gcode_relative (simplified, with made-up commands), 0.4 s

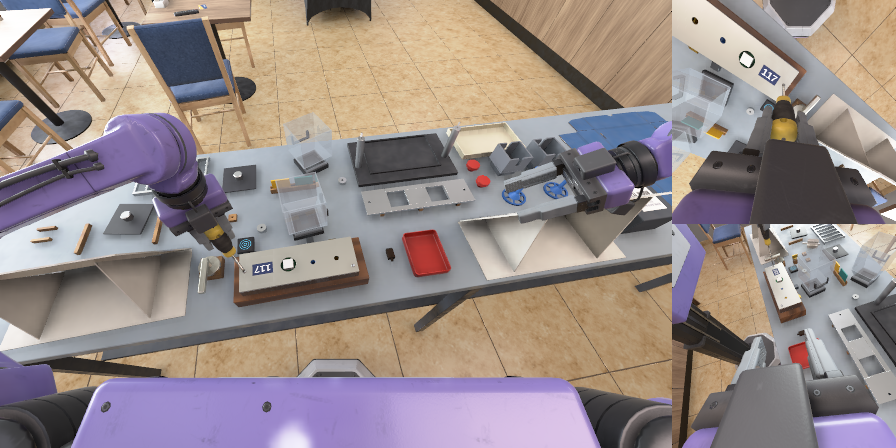R 399 -316 323, 0 82 -57, 100 -1 0, 56. L 370 223 250, -3 -1 -100, -58 82 1, 32. Base. Head 0 57. Camera 119 -1 682, 54 0 -84, 0 -100 0

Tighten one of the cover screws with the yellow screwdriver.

T2 G91 G1 X-0.2 Y0.6 Z-0.1 A0.3 B0.0 C-47.8 S0.0
